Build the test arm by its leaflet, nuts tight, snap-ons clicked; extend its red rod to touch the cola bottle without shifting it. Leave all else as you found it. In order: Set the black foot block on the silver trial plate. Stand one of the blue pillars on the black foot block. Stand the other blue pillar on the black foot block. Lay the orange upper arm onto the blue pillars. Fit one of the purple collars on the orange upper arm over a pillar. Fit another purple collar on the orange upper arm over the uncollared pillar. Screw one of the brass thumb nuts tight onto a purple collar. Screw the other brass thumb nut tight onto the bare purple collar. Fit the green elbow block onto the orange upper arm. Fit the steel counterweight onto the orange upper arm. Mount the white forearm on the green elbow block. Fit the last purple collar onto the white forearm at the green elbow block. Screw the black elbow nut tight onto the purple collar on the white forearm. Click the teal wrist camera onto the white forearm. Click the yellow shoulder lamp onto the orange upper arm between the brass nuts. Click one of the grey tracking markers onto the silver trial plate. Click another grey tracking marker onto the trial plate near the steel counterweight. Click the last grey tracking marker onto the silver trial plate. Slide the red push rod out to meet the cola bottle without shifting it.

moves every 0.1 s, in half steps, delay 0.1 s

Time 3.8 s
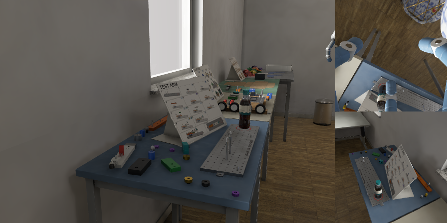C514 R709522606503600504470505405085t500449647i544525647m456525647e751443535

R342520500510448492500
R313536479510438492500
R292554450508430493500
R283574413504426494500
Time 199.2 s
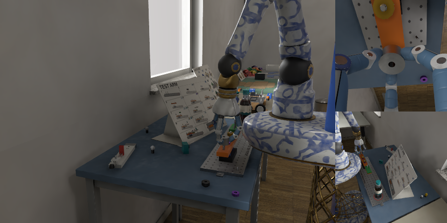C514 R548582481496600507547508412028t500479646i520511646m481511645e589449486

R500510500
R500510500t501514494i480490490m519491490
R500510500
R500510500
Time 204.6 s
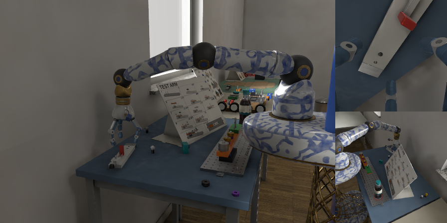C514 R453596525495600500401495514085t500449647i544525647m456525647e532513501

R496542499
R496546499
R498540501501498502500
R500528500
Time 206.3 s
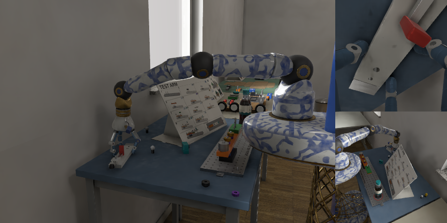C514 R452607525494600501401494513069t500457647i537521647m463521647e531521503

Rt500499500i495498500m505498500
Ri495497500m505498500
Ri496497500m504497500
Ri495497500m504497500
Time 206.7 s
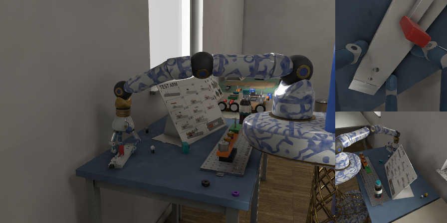C514 R452607525494600501401494513062t500456647i532519647m469519647e531521503

Ri495496500m500499500
hold
Ri495496500
Ri494495499
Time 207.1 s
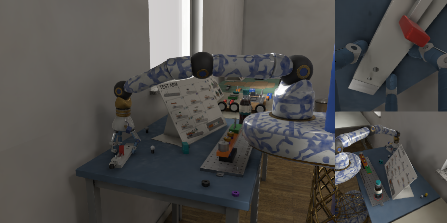C514 R452607525494600501401494513059t500456647i528518648m469518647e531521503

hold
Ri494495499
Ri494495499
hold
Ri494494499
Ri494494499
Ri494494499
Rt500501500i493493499
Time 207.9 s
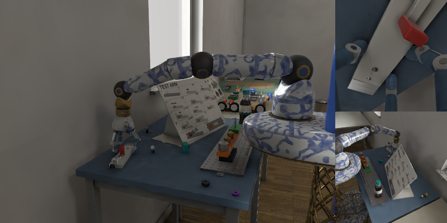C514 R452607525494600501401494514056t500455647i523516648m469518647e531521503

hold
Rt500501500i493493498
Rt500501500i492492498
hold
Rt500506500i515505498m496502500
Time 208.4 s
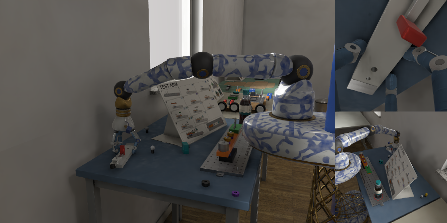C514 R452607525494600501401494514054t500454647i520515649m469518647e531521503

Rt500502500i526510496m491505500
R500500500t500496500i534514495m487507500
Rt500493500
Rt500493499i507505499
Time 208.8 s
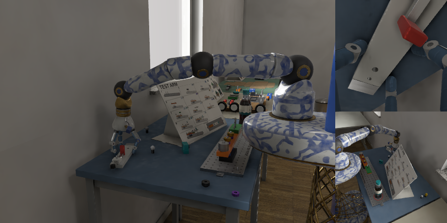C514 R452607525494600501401494514074t500455647i540522646m462522647e531521503

Rt500494499i497500501
R500498500i494498502
Rt500500501i496498502
R500492500t500502500
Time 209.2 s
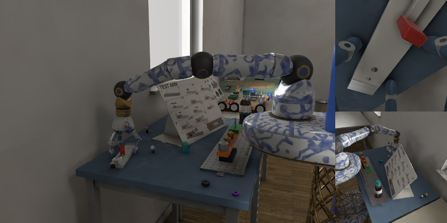C514 R452607525494600501401494513089t500447646i547527645m456525647e531521503

R502478499
R504464499t500501500i499500500
R503458497
R503460497
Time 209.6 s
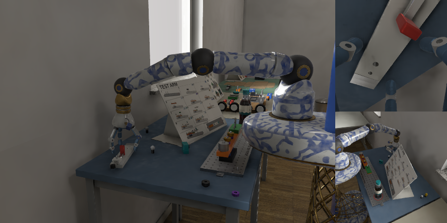C514 R453602525493600501401493513086t500449646i545526647m456525647e532515502

R502468499
R502478499
R500488500
hold
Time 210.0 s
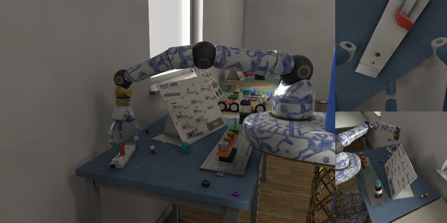C514 R453596524493600501401493513086t500449647i544526647m456525647e532512501

hold
hold
hold
R503522501497500499500e497518499
R503546503
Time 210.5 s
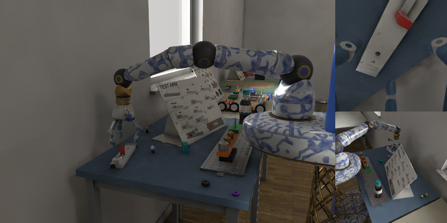C514 R453597525494600500401494514086t500449647i544526647m456525647e532514501

R501548504
R501540502
R500528500
R500518500
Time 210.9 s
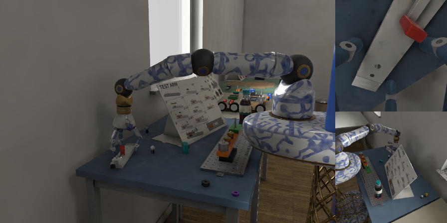C514 R453606525494600500401494513086t500449647i544526647m456525647e531519502

R500510500
hold
hold
R498500501t500503500i498499500m502499500
Rt500505500i496497500m504498500
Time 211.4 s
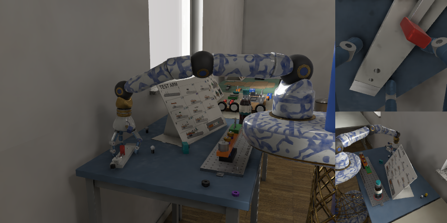C514 R453608525495600500401495513086t500449647i544526647m456525647e531520503

hold
R498500501t500505500i496497500m504498500
Rt500505500i496498500m505498500
Rt500505500i495498500m505498500
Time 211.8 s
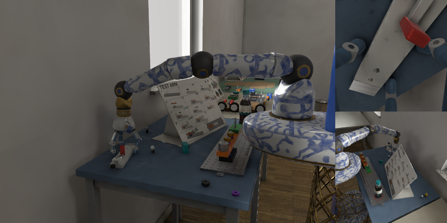C514 R453608525494600500401495513078t500453647i541523647m459523647e531521503

Rt500505500i496498500m505498500
Rt500505500i496498500m505497500
Rt500501500i496497500m505497500
Ri496497500m505497500
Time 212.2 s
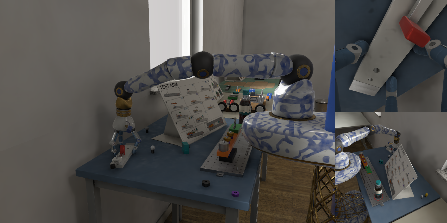C514 R453607525494600500401495514066t500458647i536521647m466520647e531521503

Ri496497500m505497500
Ri496497500m500500499
Ri496497500
Ri495497500
Rm499500500
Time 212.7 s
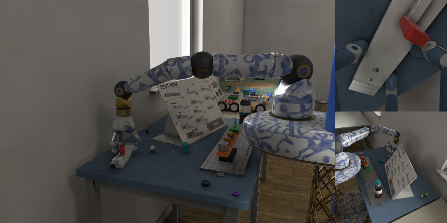C514 R453607525494600500401494514062t500457647i531518647m468520646e531521503

Ri495497500
Ri495496500
Ri495496499
Ri494495499
Ri494495499
hold
Rt500502500i497496499m502499500
Rt500510498i488490495m511493497
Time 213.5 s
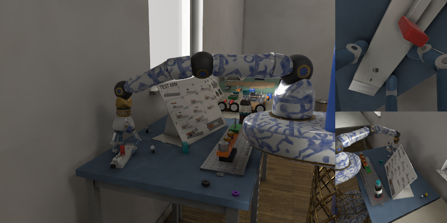C514 R453607525494600500401494514059t500457647i526518648m467519646e531521503

Rt500515497i483487492m517490495
Rt500507499i493495497m506496498
Rt500499500i505501501m493502501
Rt500498500i507502502m490503502
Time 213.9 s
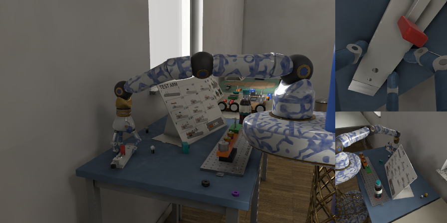C514 R453608525495600500401495514051t500457647i520517646m475518645e531521503

Rt500497500i508502502m490503502
Rt500497500m494502501
Rt500496500i505502500m495503500
Rt500489500i513506499m492505500
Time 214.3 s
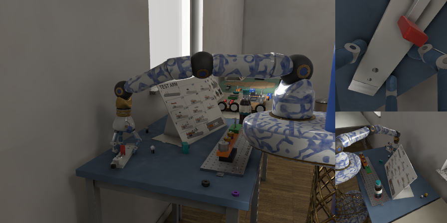C514 R453608525494600500401494514063t500454647i528519648m465520647e531521503

Rt500487500i516507499m491505500
Rt500487500
hold
hold
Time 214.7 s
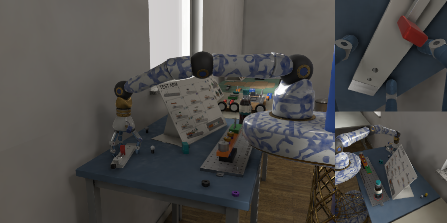C514 R453608525494600500401494514089t500441647i542525647m457525647e531521503

Ri501500500
Rt500500499
Rt500502500
Rt500503500
R500498500t500505501
Rt500505500
Rt500505500
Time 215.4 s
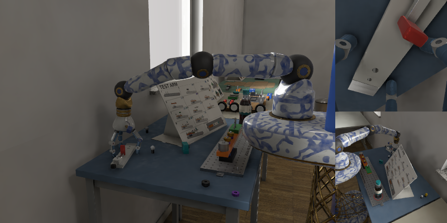C514 R453607525494600500401494514090t500443647i544526647m456526647e531521503

hold
Rt500503500
Rt500503500
R501498502
R503484501
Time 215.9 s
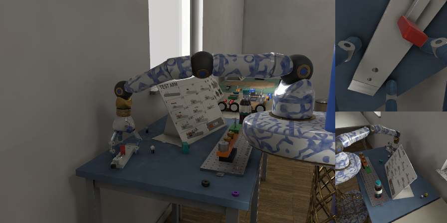C514 R453607525494600500401494514086t500448646i544526647m456526647e531521503

R502468499
R504460499
R504458499
R504466499
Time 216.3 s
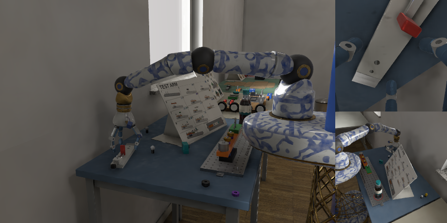C514 R454601525494600500401494513086t500449646i544526647m456526647e532514502

R502474499
R502484499
hold
hold
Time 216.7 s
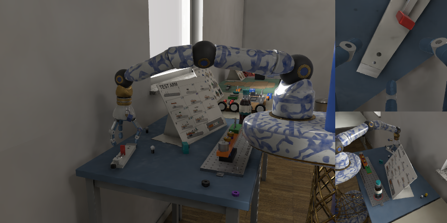C514 R454596525494600500401494513086t500449646i544526647m456526647e532511501

R501500502
hold
hold
R500522500
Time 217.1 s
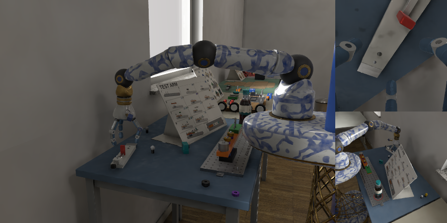C514 R454596525494600500401494513086t500449646i544526647m456526647e532511501

R498544501502498499500
R499546503
R498538501
R500528500
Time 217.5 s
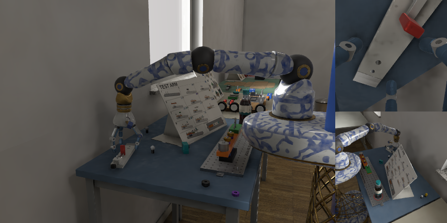C514 R454604525495600501401495513086t500449646i544526647m456526647e532516502

R500520500
R500510500
hold
hold
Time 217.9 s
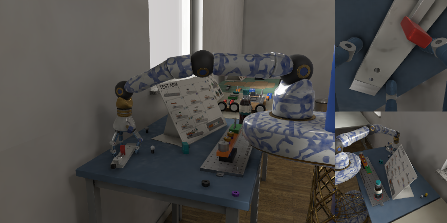C514 R454608525495600500401495513086t500449646i544526647m456526647e531520503

hold
R498500501t500503500i498498500m502498500
Rt500505500i496497500m504497500
R498500501
Rt500505500i496498500m504498500
Rt500505500i496498500m504498500
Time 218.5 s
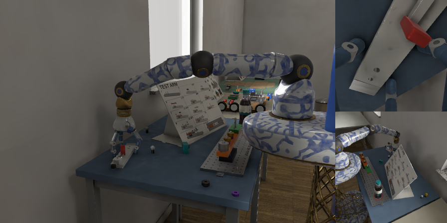C514 R453608525495600500401495513079t500452646i541524647m459523647e531520503

Rt500505500i496498500m504498500
Rt500505500i496497500m504497500
Rt500505500i495497500m505497500
Rt500501500i495497500m505497500
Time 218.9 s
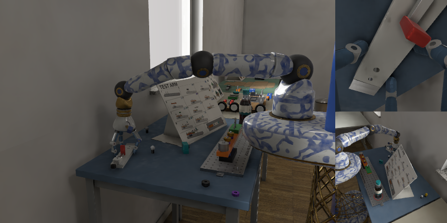C514 R453608525495600500401495513069t500457647i537521647m463521647e531520503

Rt500499500i495497500m505497500
Ri495497500m505497500
Ri495497500m500500499
Ri495497500m499501500
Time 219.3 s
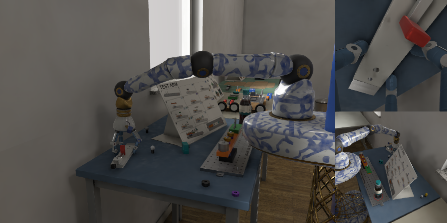C514 R453608525495600500401495513062t500456647i532519647m469518647e531520503

Ri495496500
Ri495496499m499500500
Ri494495499
Ri494495499
hold
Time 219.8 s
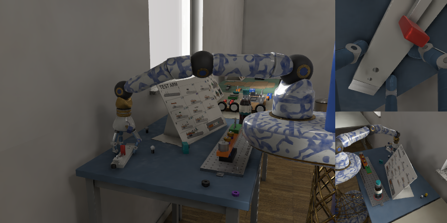C514 R453608525495600500401495513060t500456647i528518647m467519647e531520503

Ri495495499
Ri494495499
Ri498497499m501500500
Rt500509499i490492496m510494498
Rt500517496i482487490m519489493
Rt500522494i475483486m524486489
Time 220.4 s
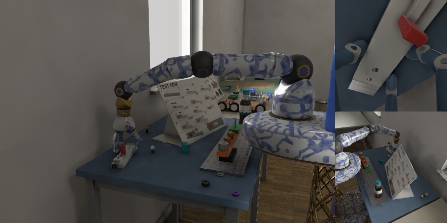C514 R453608525495600500401495513054t500457647i523516647m471517646e531520503

Rt500522494i480483488m517488492
Rt500525493i486482491m510487495
Rt500523494i492482494m504487498
Ri493481494
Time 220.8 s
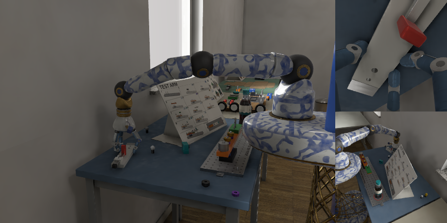C514 R453608525495600500401495513041t500457646i512515643m483515642e531520503

Ri493480493m504485497
R500496500i493479492m503485496
R500490500
R500482500i495479492m502485496
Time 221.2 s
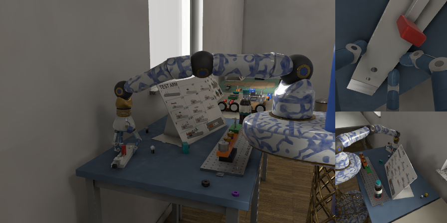C514 R453607525495600500401495513041t500456647i513514644m482514644e531520503

R500474500
R500470500t500526493i497479493m501487497
R500464500
R502472499499500498500i498479494m500487497
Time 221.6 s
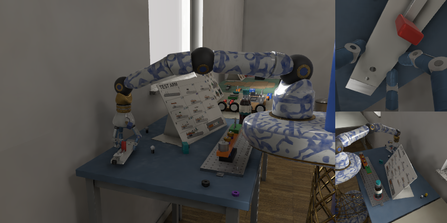C514 R453603525494600501401494513041t500455647i513513644m482513643e531517502

R502486499
R500494500i498480494m499486497
hold
Rm498486498
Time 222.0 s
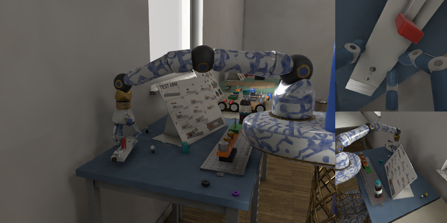C514 R453600525495600501401495513041t500454647i513512644m482512643e532516503

hold
R504492499500498500500
R514476497500488500500
R528458495499474498500e512448473
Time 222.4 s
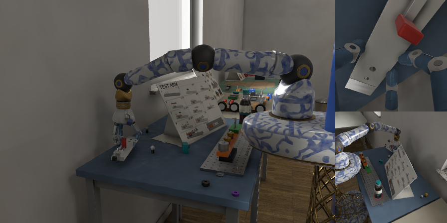C514 R454599525495600501401495511041t500454647i513512644m481512644e532515502

R552452493501454497500e523420463
R574454488503434497500
R586456486503426497500
R586456486503424495500
